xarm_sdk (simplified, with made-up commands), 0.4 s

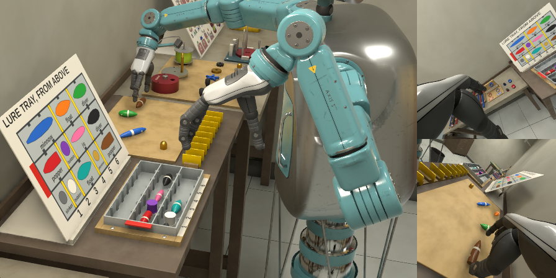R 529 -483 54, 5 0 -100, 33 94 2, 46, tips 15 5 124, 15 89 125, 7 43 74. L 309 475 389, 0 0 -100, -100 0 0, 96, tips 15 12 123, 21 -106 124, 4 -106 125. Base. Camera 352 1483 900, -2 -89 -45, -100 -1 5
right.set_servo_cartesian([529.4, -483.2, 53.6, 179.0, 2.6, 160.4])
right.set_gripper_position(408)
right.move_thumb(15.0, 4.9, 124.1)
right.move_index(15.1, 88.7, 125.2)
right.move_middle(6.5, 43.1, 74.0)
left.set_servo_cartesian([308.6, 475.3, 388.8, -179.9, -0.1, -90.1])
left.set_gripper_position(850)
left.move_thumb(15.1, 12.0, 123.1)
left.move_index(21.2, -105.7, 124.2)
left.move_middle(4.1, -106.2, 125.3)
base.move(0.0, 0.0, 0.0)

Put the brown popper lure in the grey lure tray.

right.set_servo_cartesian([530.6, -483.5, 31.9, 179.1, 10.8, 163.8])
right.set_gripper_position(383)
right.move_thumb(15.0, 6.9, 124.1)
right.move_index(15.1, 86.7, 125.2)
right.move_middle(6.4, 43.4, 73.2)
left.set_servo_cartesian([308.7, 475.3, 388.8, -179.9, -0.1, -90.1])
base.move(0.1, -0.2, 0.0)
